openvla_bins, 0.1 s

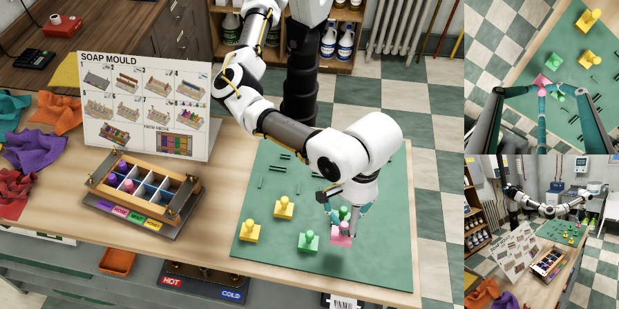R 253 161 867, 6 64 77, 11 -77 63, 16, tips 0 -14 199, 12 7 199, -14 8 199. Base. Camera 914, -6 -64 -76

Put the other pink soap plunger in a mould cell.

115 121 129 129 130 128 1 128 128 128 127 129 127 128 128 128 128 128 128
